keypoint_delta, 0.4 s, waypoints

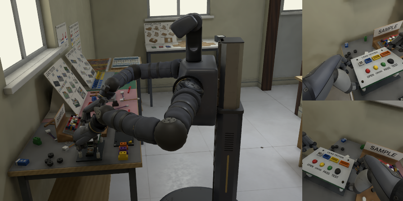R -298 581 1232, 4 91 -41, -100 1 -8, 29, tips 15 16 124, 15 78 125, 6 43 75, -10 40 66, -22 39 60. L -286 581 1057, -2 91 42, 100 0 6, 29, tips 15 -16 124, 15 -78 126, 6 -44 74, -10 -40 66, -22 -39 60. Base. Camera 659, -1 35 94, 100 4 0

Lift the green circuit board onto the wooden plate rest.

R501495497505500501496500499t503499500i502500500m500500500r500500499l500499500 L500496502505499501496499501t503501501i501500499m500500500r500500500l500500500 B500500500
